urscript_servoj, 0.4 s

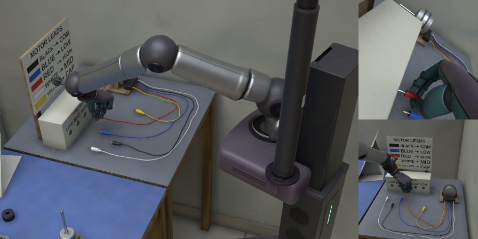R joints -37 66 -25 61 -15 63 111, 655 147 59, 3 1 -100, 22 -98 0, 6, tips 14 35 124, 24 55 126, 7 55 125, -10 43 56, -22 42 51. Torso joints 691. Base. Camera -471 1088 1157, 50 -61 -62, -78 -62 -1
servoj([-0.6492, 1.1468, -0.4388, 1.0669, -0.2669, 1.0960, 1.9348])
rq_move(240)
set_thumb([0.014, 0.035, 0.124])
set_index([0.024, 0.055, 0.126])
set_middle([0.007, 0.055, 0.125])
set_ring([-0.010, 0.043, 0.056])
set_little([-0.022, 0.042, 0.051])
set_torso([0.691])
set_base([0.000, 0.000, 0.0000])

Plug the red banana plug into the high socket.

servoj([-0.6179, 1.2023, -0.4306, 0.9419, -0.2572, 1.1559, 1.9117])
rq_move(255)
set_thumb([0.017, 0.056, 0.116])
set_index([0.021, 0.045, 0.122])
set_middle([0.006, 0.046, 0.121])
set_little([-0.022, 0.042, 0.050])
